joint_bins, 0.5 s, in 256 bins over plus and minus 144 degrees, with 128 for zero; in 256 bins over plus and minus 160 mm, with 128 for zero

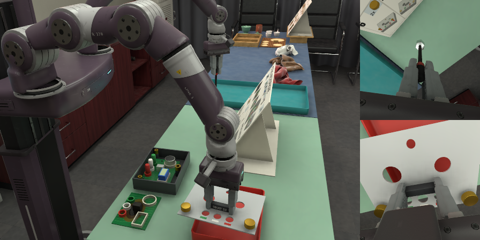R joints 13 69 4 72 0 34 -88, 546 -296 907, 1 0 -100, 97 -25 1, 47. L joints 21 36 28 72 0 44 95, 496 357 1038, 0 0 -100, -89 -45 0, 13. Torso joints 843. Base. Camera 558 -917 1451, -15 88 -45, 99 15 -3

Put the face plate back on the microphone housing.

119 116 136 146 128 114 162 100 128 128 128 128 128 128 128 0 128 128 128 128
